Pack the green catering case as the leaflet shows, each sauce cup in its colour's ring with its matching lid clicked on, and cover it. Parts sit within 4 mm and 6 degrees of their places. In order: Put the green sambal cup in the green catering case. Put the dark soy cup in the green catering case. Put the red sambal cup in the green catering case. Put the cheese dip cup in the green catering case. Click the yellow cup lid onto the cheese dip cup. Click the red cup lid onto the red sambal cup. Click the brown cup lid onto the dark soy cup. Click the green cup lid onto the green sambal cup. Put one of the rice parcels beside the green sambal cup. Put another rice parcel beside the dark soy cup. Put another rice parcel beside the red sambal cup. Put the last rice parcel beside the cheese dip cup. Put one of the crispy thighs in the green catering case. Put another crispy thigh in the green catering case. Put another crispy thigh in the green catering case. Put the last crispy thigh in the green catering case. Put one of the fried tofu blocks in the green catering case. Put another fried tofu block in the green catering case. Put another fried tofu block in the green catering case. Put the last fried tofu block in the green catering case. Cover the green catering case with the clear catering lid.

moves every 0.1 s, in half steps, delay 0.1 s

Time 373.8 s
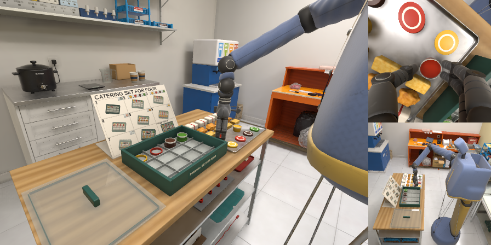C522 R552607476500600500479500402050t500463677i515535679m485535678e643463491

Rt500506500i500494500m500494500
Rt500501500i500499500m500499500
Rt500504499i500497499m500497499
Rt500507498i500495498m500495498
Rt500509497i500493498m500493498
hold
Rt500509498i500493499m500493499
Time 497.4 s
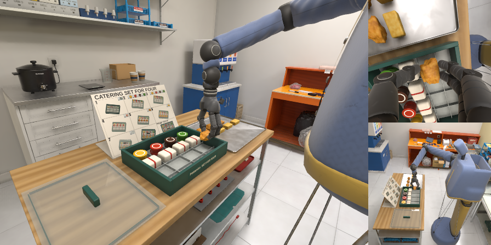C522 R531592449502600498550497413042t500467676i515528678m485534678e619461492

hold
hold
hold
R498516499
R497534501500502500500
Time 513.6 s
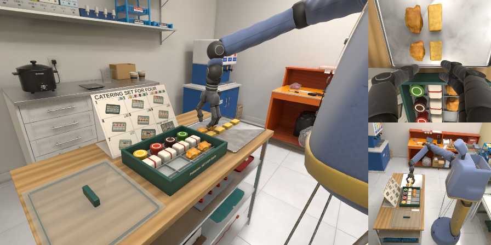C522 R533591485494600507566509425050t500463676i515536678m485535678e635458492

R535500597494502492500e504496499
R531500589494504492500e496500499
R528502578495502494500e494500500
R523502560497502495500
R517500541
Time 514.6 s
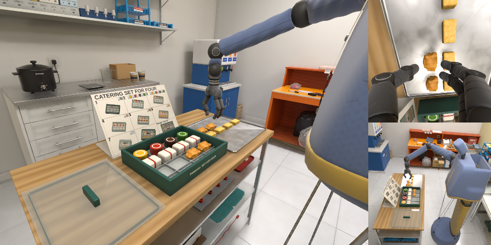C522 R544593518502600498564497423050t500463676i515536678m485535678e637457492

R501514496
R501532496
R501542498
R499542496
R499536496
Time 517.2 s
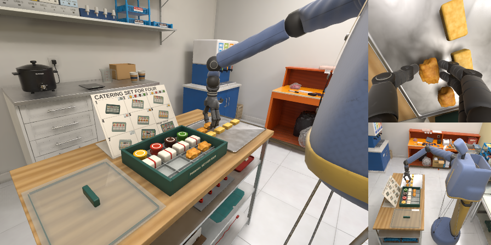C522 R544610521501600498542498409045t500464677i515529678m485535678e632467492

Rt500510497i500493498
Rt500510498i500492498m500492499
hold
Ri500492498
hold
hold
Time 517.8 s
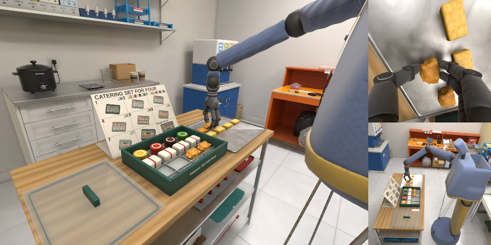C522 R544610521501600498542498409042t500466676i515528678m485533678e632467492

R501494498
R501488498
R499472497
R499454496
R498434493
R496422486
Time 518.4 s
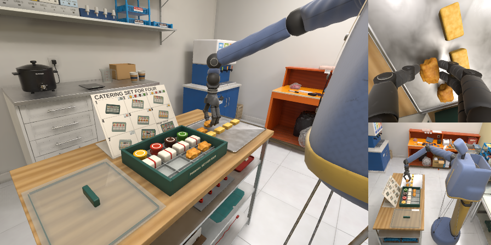C522 R544605521501600498542498409042t500466676i515528678m485533678e634465492

R485426460498498499500e504470501
R473440431e491474503
R465466412e483490501
R461486404500498500500e474502502
R459494402500496500500
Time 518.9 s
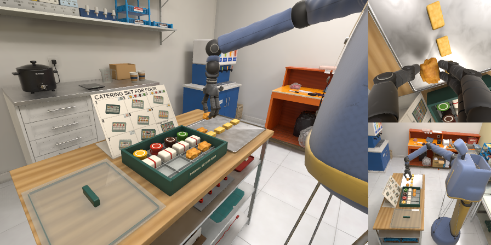C522 R537588505501600498543498410042t500466676i515528678m485533678e634457492

R463498403
R463498403498498499500
R463496403498498499500
R460496400498498499500e452506500
R461496402498496499500e448506499
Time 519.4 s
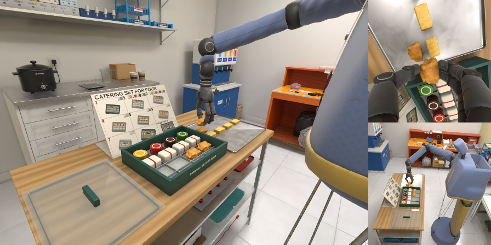C522 R527588478501600498545498411042t500466676i515528678m485533678e623459492

R461496402e444508497
R461498402500498500500e440510496
R463498403500498500500e439512494
R461494402
R461496402498498499500
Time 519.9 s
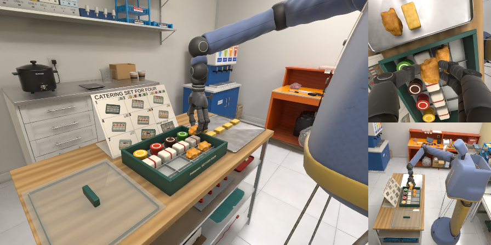C522 R517588454501600498547498412042t500466676i515528678m485533678e609461491

R464502401498496499500
R461496402e429512484
R461496402499498502500e424506481
R465500412e417484477
R471504424500498500500e424480476
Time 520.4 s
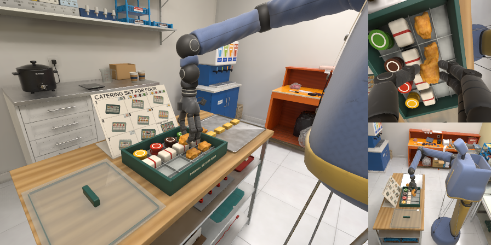C522 R505588425501600498549498413042t500466676i515528678m485533678e582462485

R480512448e451500483
R490520470
R497514489
hold
hold
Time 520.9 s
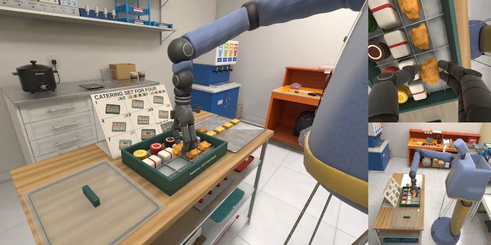C522 R501592415501600498550498413042t500466676i515528678m485533678e574463483

hold
hold
R501516498500498500500
R501536498500496500500
R501548498500496500500
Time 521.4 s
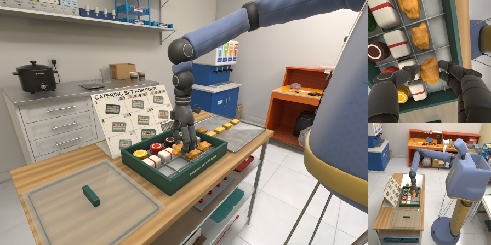C522 R501595416502600498551497414042t500466676i515528678m485533678e574466482

R501550498
R501540498
R501526496t500507499i500495499m500494499
Rt500502500i500498500m500498500
R501500496t500499500i500501500m500501500
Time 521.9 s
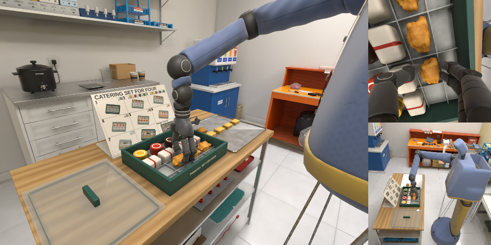C522 R502606415502600498552497415042t500466677i515528678m485533678e574473481

Rt500498500i500502500m500502500
hold
hold
R499498497502500501500m500501500
R499494496509498505500t500498500m500502500
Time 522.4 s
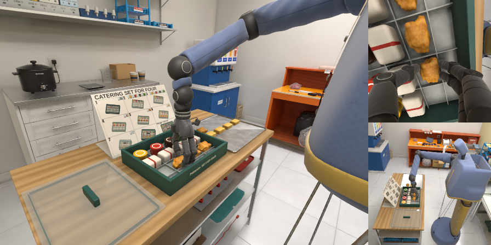C522 R502606415501600498552497415045t500465677i515531678m485535678e574473481

R500490494516494509500e487490496
R499488489521488513500t500499500m500501500e479486494
R496486486522482515500i500502500m500498500e479488494
R496486486520476517500t500501500
R496488486520472517500i500503500
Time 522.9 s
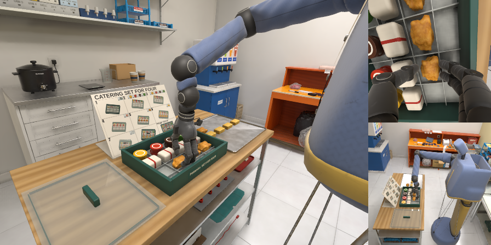C522 R501604414489599513560517422048t500463677i515532678m485536678e569470480

R496492492515480511500
R494494500508494507500i500502500
R493496502505500504500
R496498501503500503500
R498498499503500503500
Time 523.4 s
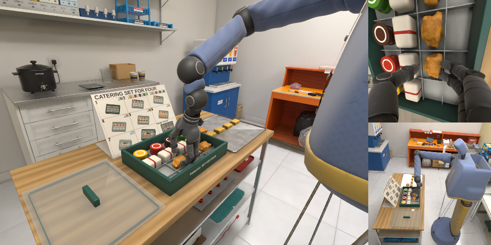C522 R499602414480596521567529432048t500464677i515535678m485534678e567470479

R500498500
hold
hold
Ri500499500
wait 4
R501500498
hold
Ri500499500
hold
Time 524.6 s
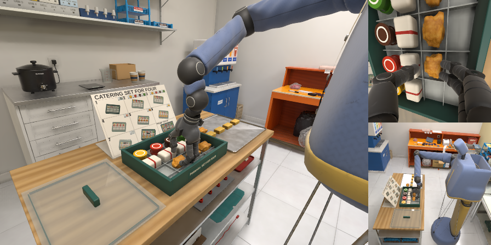C522 R499602414479595522567530432048t500464677i515534678m485534678e567470479

hold
R502496494
R502492492
R502476494
R503456499t500499500i500501500m500501500
R507442517499500497500e528454517
R513442538495502494500e554450529
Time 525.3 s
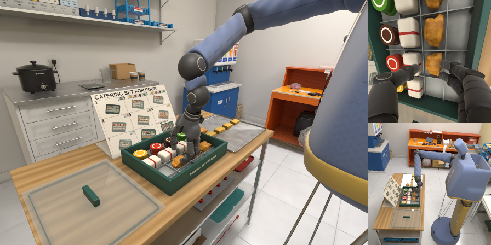C522 R500596415479595522567530432048t500464677i515534678m485535678e569464480

R522462565494504494500i500501500e583462536
R531484589492504493500e608478537
R534496599492502491500e608488536
R534502599492502491500e601494527
R533500598492502493500e598492522
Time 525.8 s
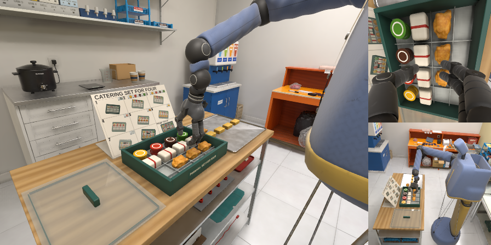C522 R507590437486598516567521429049t500463677i515535678m485535678e594457489

R531500597492502493500e589494517
R533502598492504491500e576500513
R533500598494504494500e566494510
R535504597492504493500e558496508
R534500600492502493500e549496505
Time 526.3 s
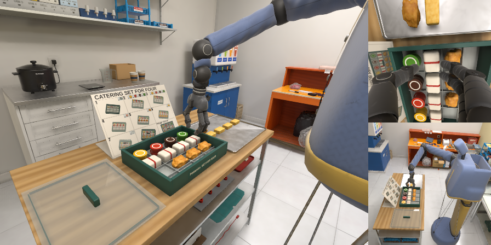C522 R517591465493599508566511425049t500463677i515535678m485535678e614455492

R532500600494502492500e537498503
R533502596494504492500e529502503
R529500589494504494500e522500503
R526500577494502494500e510502501
R521498561e503502503
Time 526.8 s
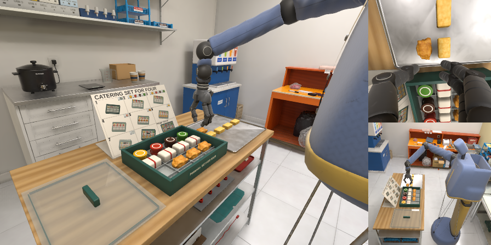C522 R526593492500600500564500423049t500463677i515535678m485535678e622454492

R515500540499502497500e502504501
R507498519
R503498503
hold
hold
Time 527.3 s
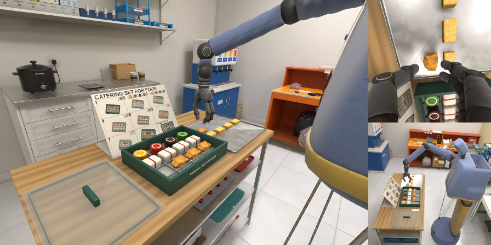C522 R528593500501600498563497423049t500463677i515535678m485535678e623454492

hold
R501514498
R501532498
R501540496500498500500
R501542496
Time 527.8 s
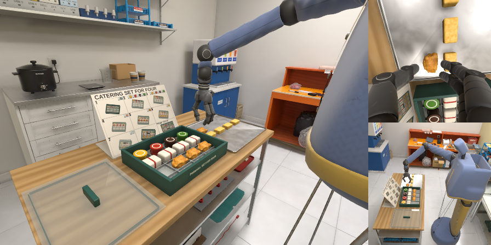C522 R528598500502600498564497423049t500463677i515535678m485535678e621457492

R501536496
R499530496
R499520497
R498514499
R495512503500502500500
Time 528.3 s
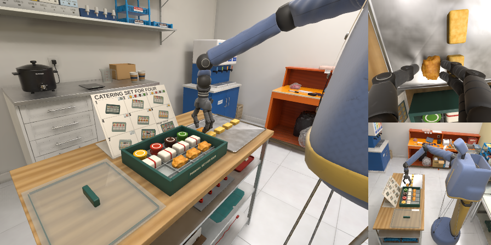C522 R528607500502600498564497423049t500463677i515535678m485536678e619462492

R491510508500506500500e482506499
R493506510502514501500e485510500
R495500511502524501500e496512499
R503498505500530500500
R508496502500532500500
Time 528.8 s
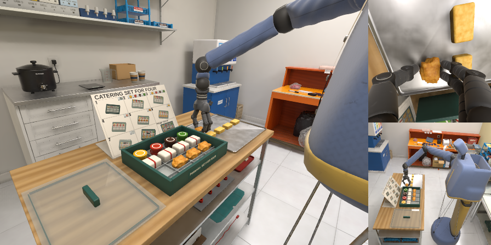C522 R527610503501600498553497415050t500463677i515535678m485536678e617464492

R506498500500520500500
hold
hold
Rt500504500i500496500m500496500
Rt500505500i500495500m500495500
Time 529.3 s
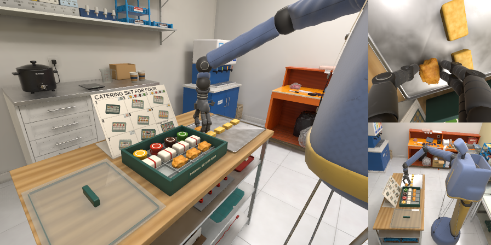C522 R528610503501600497542497409050t500463677i515535678m485536678e618465492

Rt500501500m500500501
Ri500495500m500501500
Ri500495500
Ri500495500
Rt500505499i500499499m500496499
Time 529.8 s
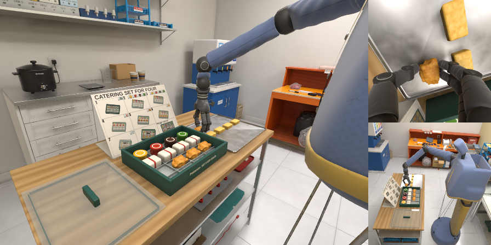C522 R528610503501600497542497409046t500464677i515529678m485536678e618465492

Rt500509498i500497499m500493499
R501496498t500512497i500494498m500491498
hold
Ri500492498m500491498
hold
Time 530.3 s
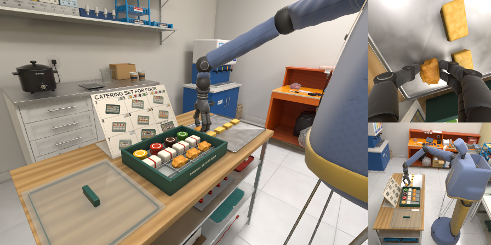C522 R528610503501600497542497409042t500467676i515529678m485534678e618465492

hold
hold
hold
R501494496
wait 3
R499494497
R499488497
R499472496
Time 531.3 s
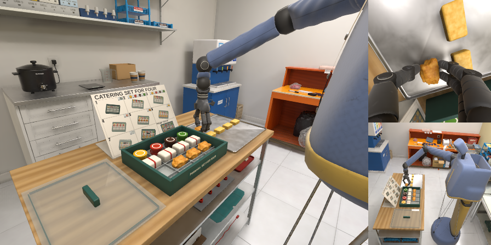C522 R528609503501600497542497409041t500467676i515528678m485533678e619465492

R501454496
R498434493
R496424486
R485428460e497466501
R474442434501498498500
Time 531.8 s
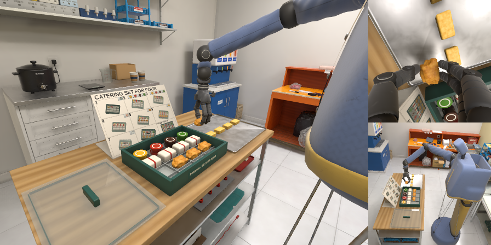C522 R526593499501600497542497409041t500467676i515528678m485533678e622456492

R464464414
R462486405500498500500
R463496403498496499500e456506499
R463496403e449504497
R463496403500498500500e447506496
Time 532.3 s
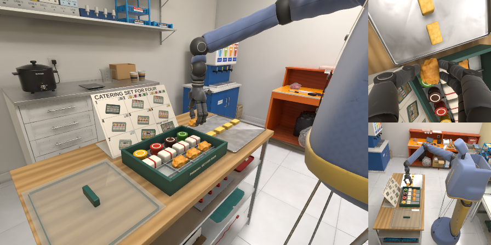C522 R516588474501600498545497411041t500467676i515528678m485533678e612455492

R463496403500498500500
R464498401
R464498401498498499500
R463496403500496500500
R462496405e431508485
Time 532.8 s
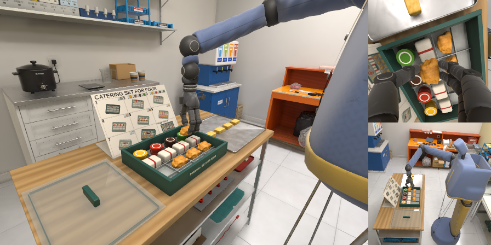C522 R506588447501600498547498412041t500467676i515528678m485533678e595458489

R463498403498498499500e431508481
R463496403498498499500e429514478
R461494402499498502500e428512476
R466502401500496500500e427520473
R464498405e429518472
